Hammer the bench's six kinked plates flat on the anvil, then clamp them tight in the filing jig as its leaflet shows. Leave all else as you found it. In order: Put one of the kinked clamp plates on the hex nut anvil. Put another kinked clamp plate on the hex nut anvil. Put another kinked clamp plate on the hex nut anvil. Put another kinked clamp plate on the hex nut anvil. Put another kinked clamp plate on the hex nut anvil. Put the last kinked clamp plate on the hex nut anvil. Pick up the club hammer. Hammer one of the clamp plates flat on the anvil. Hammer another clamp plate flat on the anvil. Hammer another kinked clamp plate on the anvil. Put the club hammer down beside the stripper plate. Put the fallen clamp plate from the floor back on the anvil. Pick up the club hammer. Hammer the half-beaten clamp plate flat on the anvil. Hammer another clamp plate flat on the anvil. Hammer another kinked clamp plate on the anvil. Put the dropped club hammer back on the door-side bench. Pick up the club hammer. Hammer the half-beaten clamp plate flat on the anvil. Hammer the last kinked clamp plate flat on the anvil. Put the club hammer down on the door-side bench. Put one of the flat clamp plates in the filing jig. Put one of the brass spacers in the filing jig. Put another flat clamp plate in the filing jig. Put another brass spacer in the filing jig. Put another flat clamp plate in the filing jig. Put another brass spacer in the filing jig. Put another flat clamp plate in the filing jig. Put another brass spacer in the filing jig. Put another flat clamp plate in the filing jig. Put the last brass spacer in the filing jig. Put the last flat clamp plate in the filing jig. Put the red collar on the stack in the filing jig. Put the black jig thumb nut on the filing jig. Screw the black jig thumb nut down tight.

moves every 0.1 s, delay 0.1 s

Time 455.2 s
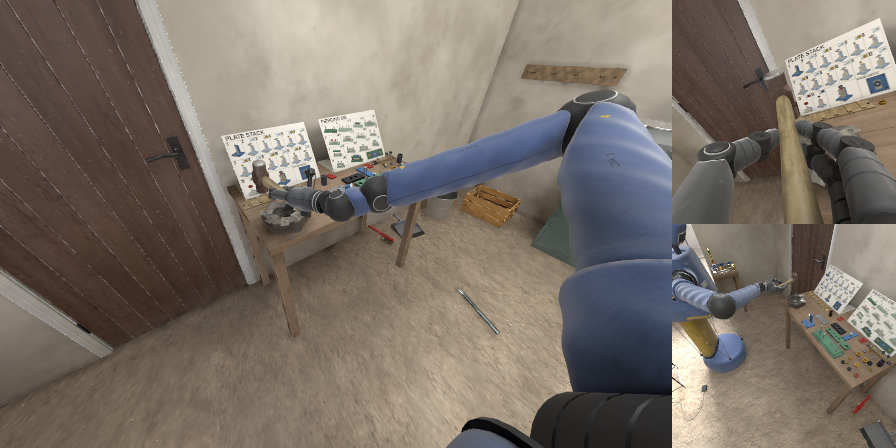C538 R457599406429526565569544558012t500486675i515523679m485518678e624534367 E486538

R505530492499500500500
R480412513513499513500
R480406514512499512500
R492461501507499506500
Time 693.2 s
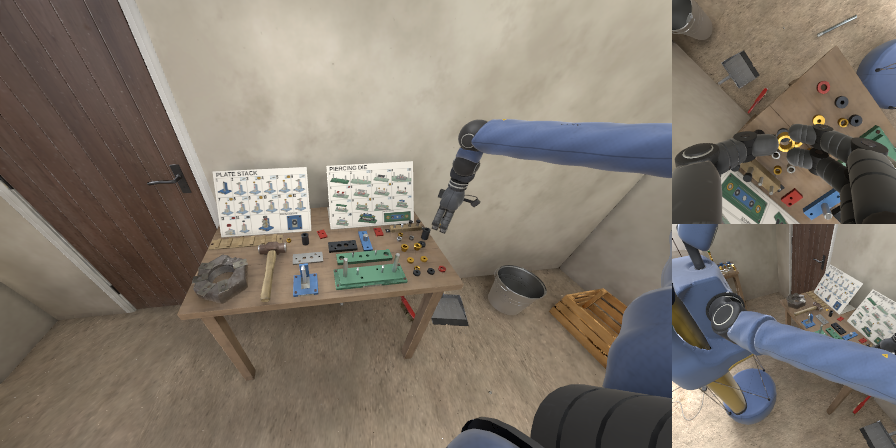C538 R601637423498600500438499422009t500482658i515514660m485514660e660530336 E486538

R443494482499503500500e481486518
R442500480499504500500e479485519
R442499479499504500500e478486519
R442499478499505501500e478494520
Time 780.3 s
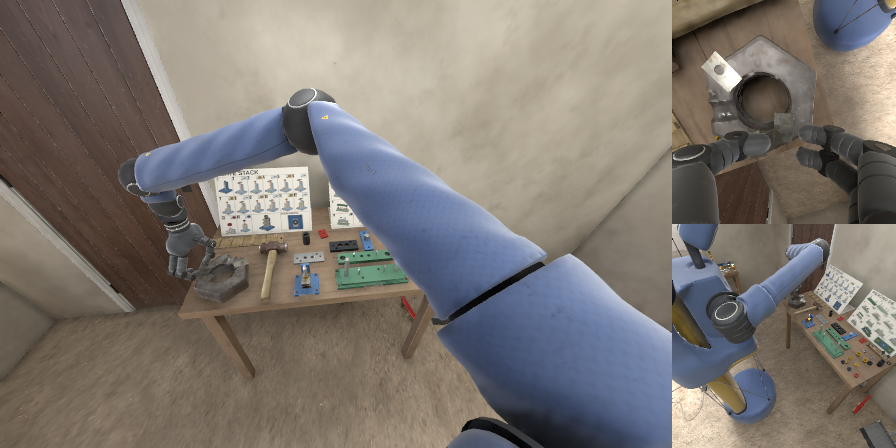C538 R385647378499600498470498405031t500472659i515526660m485526661e489527367 E486538

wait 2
R500508499
R499517499e494511499
R499522499500501500500
R499520500
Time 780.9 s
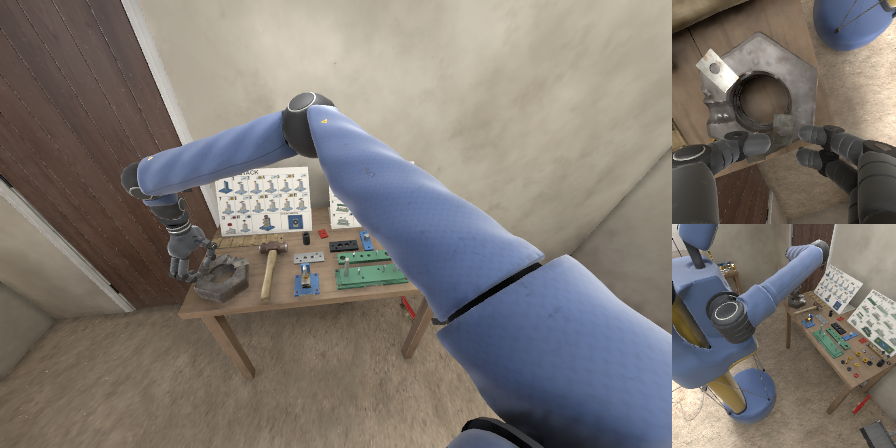C538 R385652378500600498470498405031t500472659i515526660m485526661e487531367 E486538

R499516500
R500512499
R500506499
hold
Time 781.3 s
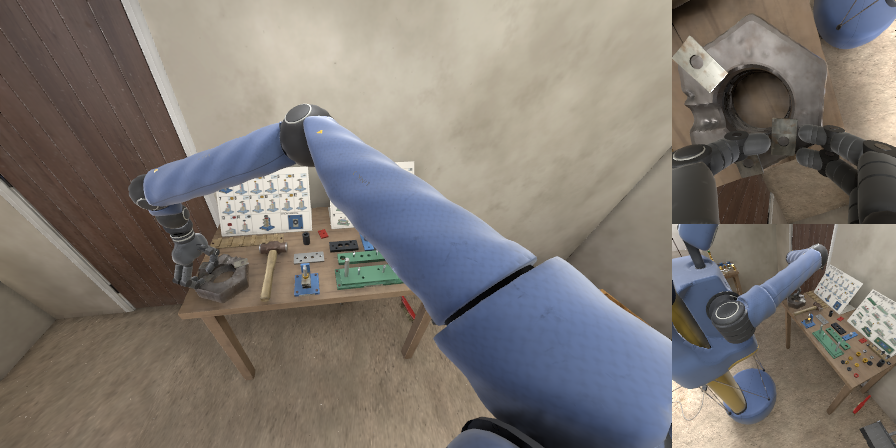C538 R384659378499600498470498405030t500473659i515526660m485526661e487534368 E486538

hold
Rt500506500i500496500m500495500
R500499499i500495500
Rt500506500i500495500m500494500
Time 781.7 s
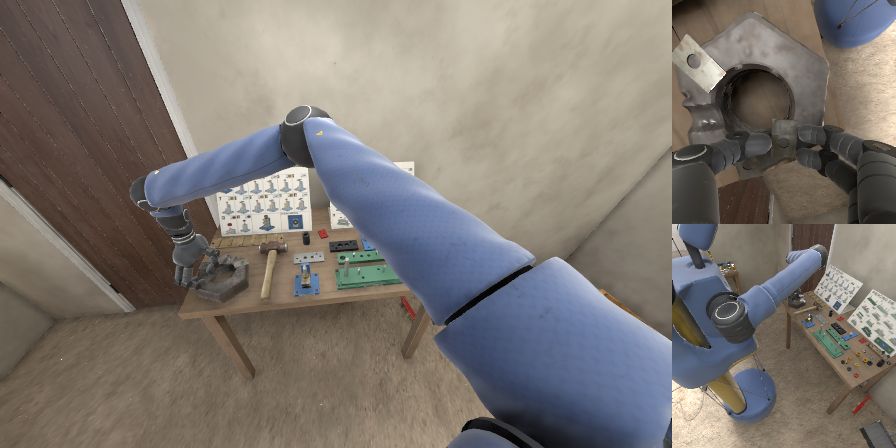C538 R384659378499600498470498405024t500477659i515523660m485523660e487535368 E486538

Rt500499500i500498500m500499500
Rt500500499i500499499m500498499
R501499499t500502498i500498498m500497498
hold
Rt500503498i500498499
Rm500497499
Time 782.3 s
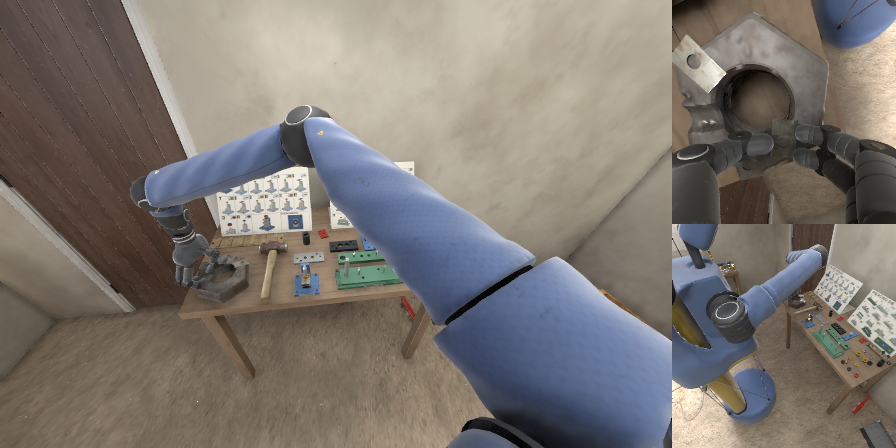C538 R384659378499600498470498405023t500476659i515522660m485522660e487534368 E486538

hold
R500496499
R500484499500501500500
R500469499500502500500
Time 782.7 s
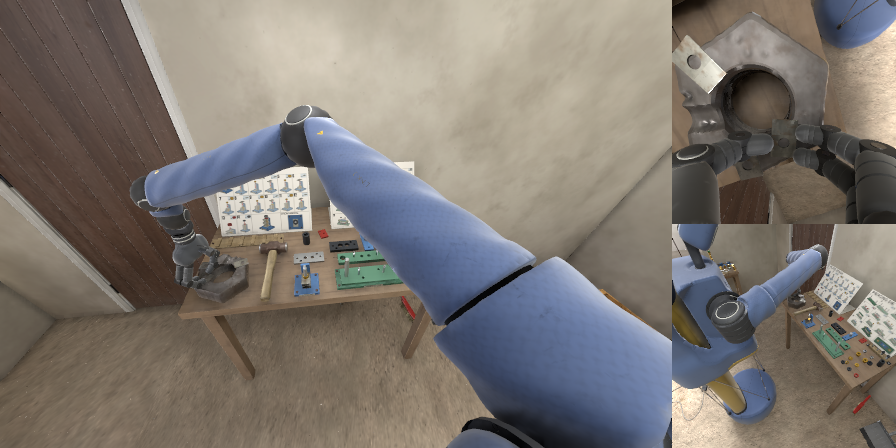C538 R384658378499600498469498405023t500476658i515522660m485522660e487533368 E486538

R503455499500507500500
R509450499500513499500e511473500
R525457499500518499500e525469505
R542472499500520499500e540473512
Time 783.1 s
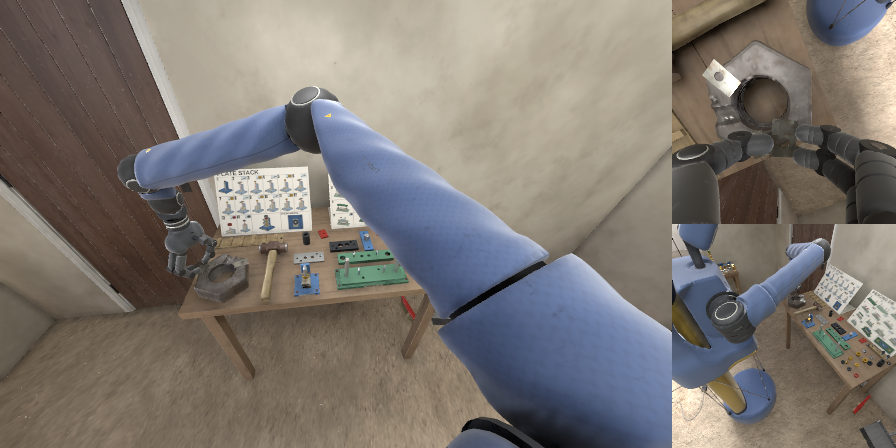C538 R389639378499600499454499411023t500476658i515522660m485522660e494521369 E486538

R554486500499521500500e552485519
R558495500499521500500e555497521
R558501500499520499500e554502519
R557501500499521499500e551490512
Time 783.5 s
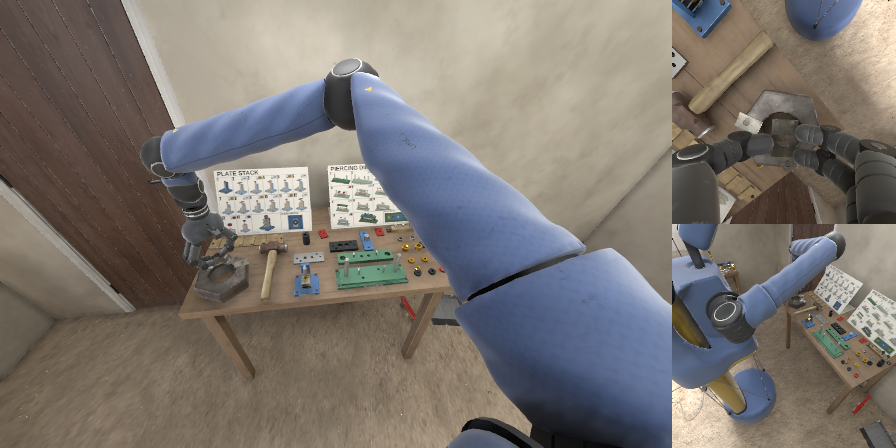C538 R411636378498600500430499429023t500476658i515522660m485522660e516517376 E486538

R557501499499522499500e551488509
R558500498499522499500e553495509
R558501499499520499500
R557501500499520499500
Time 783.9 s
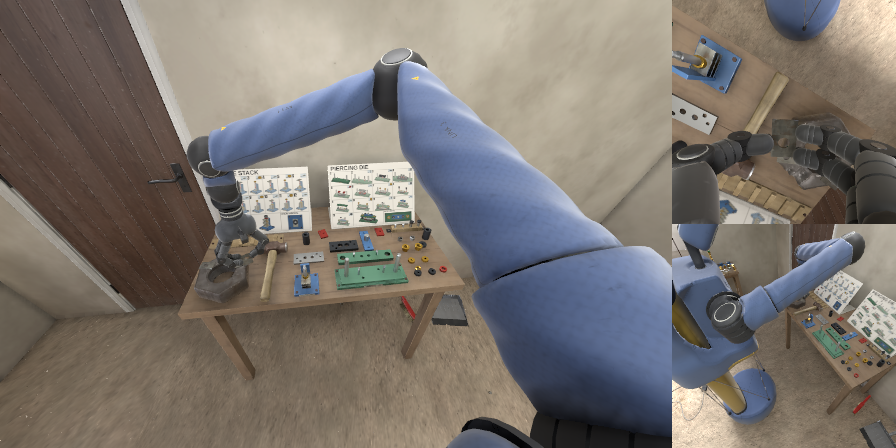C538 R436636379498600500411498454023t500476658i515522660m485522660e539513380 E486538

R557501500499519499500e554505505
R556500500500517499500
R553499499500515499500
R550501499499513499500
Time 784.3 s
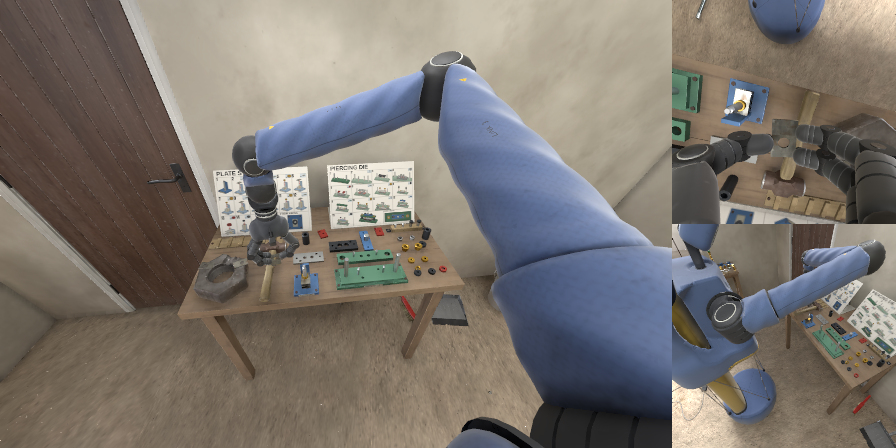C538 R456636379498600500403498475023t500476658i515522660m485522660e562515381 E486538

R541505499499509499500e540506498
R531509499500506499500e528505498
R516512499500503499500
R506513499
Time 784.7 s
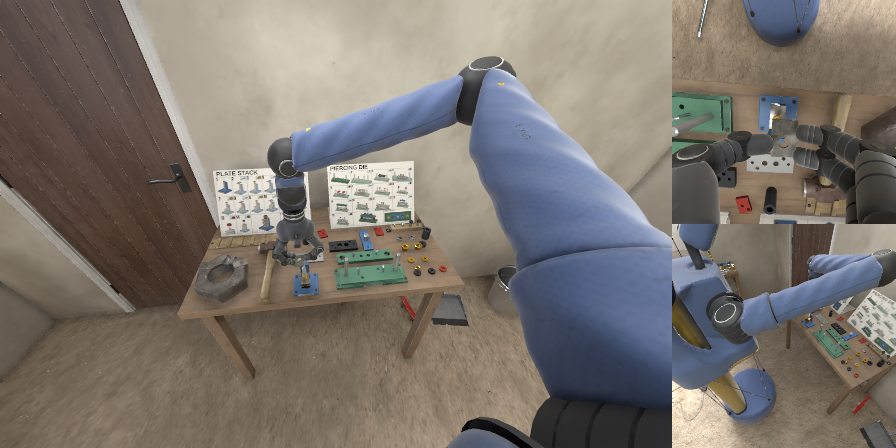C538 R472639379498600500401498487023t500476658i515522660m485522660e575517381 E486538

R500509499
hold
hold
hold
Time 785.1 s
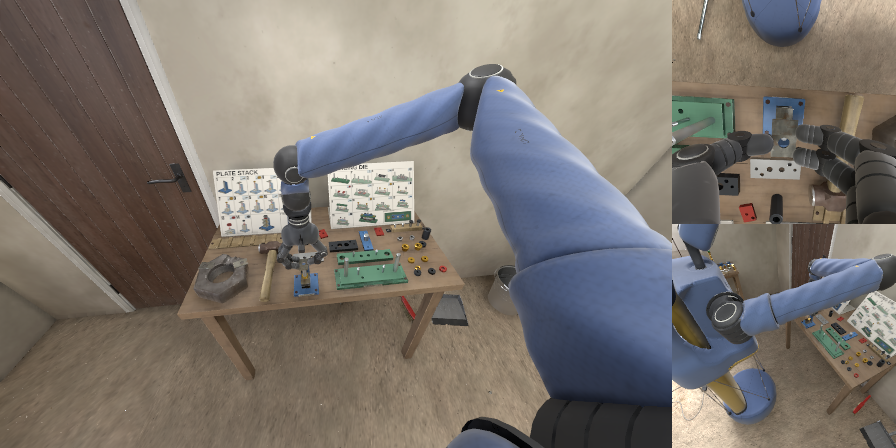C538 R473643379499600500401499488023t500476658i515522660m485522660e575519381 E486538

hold
hold
R498499499
R498498498
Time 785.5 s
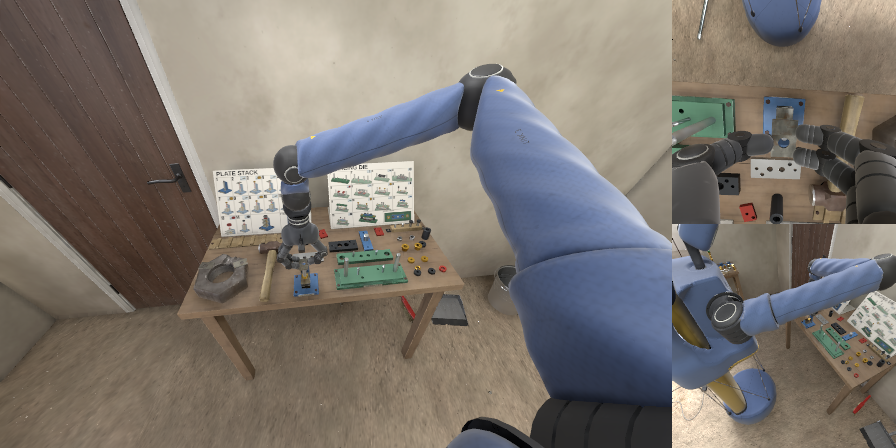C538 R473643379499600500401499488023t500476658i515522660m485522660e574519381 E486538

R498498498
hold
hold
R500502499
R500505500
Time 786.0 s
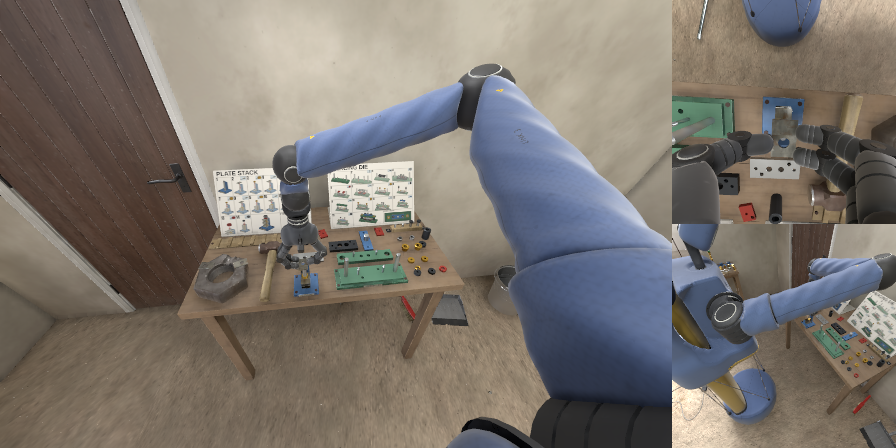C538 R472642379499600500401499488023t500476658i515522660m485522660e574519381 E486538

R500509500
R500511499
R500512498
R499513498
